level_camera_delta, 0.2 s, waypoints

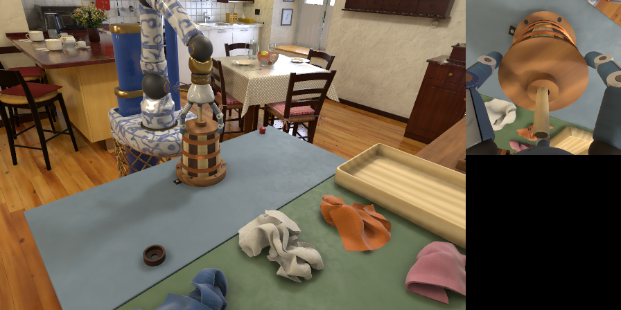R -93 409 928, -1 100 -1, 79 2 62, 123, tips 0 -69 146, 60 35 146, -61 35 146. Base. Camera 598, 2 49 87, 100 -4 0

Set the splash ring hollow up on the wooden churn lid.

R500500500500500500511t500494500i504502500m495503500 B500500500
